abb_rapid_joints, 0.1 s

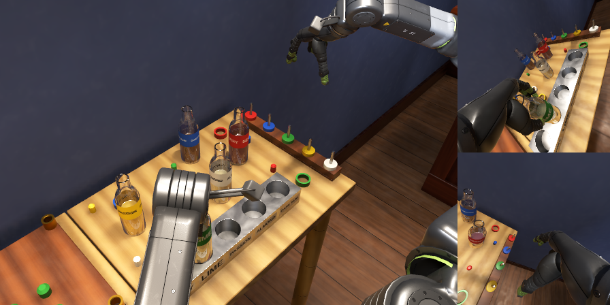R joints 102 29 -73 90 -115 92 -123, 569 -108 246, 0 0 -100, 100 0 0, 96, tips 15 -12 123, 23 106 124, 6 106 125, -10 40 66, -21 39 60. L joints 108 87 -90 126 92 -65 13, 392 314 160, 0 -1 -100, -89 46 -1, 44, tips 15 -17 124, 25 -75 126, 7 -76 126, -10 -42 56, -22 -41 51. Torso joints 264. Base. Camera -27 530 775, 60 -41 -69, -56 -83 0
T_ROB_R: MoveAbsJ [102.2,29.3,-73.0,90.0,-114.5,91.9,-123.5], vmax, fine, tool0;
T_ROB_R: g_MoveTo 96.0;
T_ROB_R: Set_thumb [15.0,-12.3,123.0];
T_ROB_R: Set_index [23.2,105.5,124.3];
T_ROB_R: Set_middle [5.9,106.1,125.3];
T_ROB_R: Set_ring [-10.1,40.1,66.4];
T_ROB_R: Set_little [-21.4,39.3,59.8];
T_ROB_L: MoveAbsJ [108.5,87.1,-89.7,125.8,91.6,-65.0,13.4], vmax, fine, tool0;
T_ROB_L: g_MoveTo 43.9;
T_ROB_L: Set_thumb [15.2,-16.6,124.2];
T_ROB_L: Set_index [24.6,-75.2,125.6];
T_ROB_L: Set_middle [6.7,-75.6,125.5];
T_ROB_L: Set_ring [-10.4,-42.0,56.1];
T_ROB_L: Set_little [-21.9,-41.3,50.8];
Set_torso [263.7];
Set_base [0.0,0.0,0.0];

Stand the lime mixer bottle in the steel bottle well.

T_ROB_R: Set_thumb [14.9,-11.9,123.1];
T_ROB_R: Set_index [22.6,105.6,124.3];
T_ROB_R: Set_middle [5.4,106.2,125.3];
T_ROB_R: Set_ring [-10.1,40.2,66.4];
T_ROB_R: Set_little [-21.2,39.3,59.8];
T_ROB_L: MoveAbsJ [107.8,87.2,-90.1,126.0,91.0,-64.2,13.5], vmax, fine, tool0;
T_ROB_L: g_MoveTo 28.9;
T_ROB_L: Set_thumb [16.4,-40.1,119.2];
T_ROB_L: Set_index [22.9,-63.0,123.4];
T_ROB_L: Set_middle [6.0,-63.0,122.3];
T_ROB_L: Set_ring [-10.6,-42.2,55.8];
T_ROB_L: Set_little [-21.5,-41.3,50.7];
Set_base [0.1,0.1,0.0];
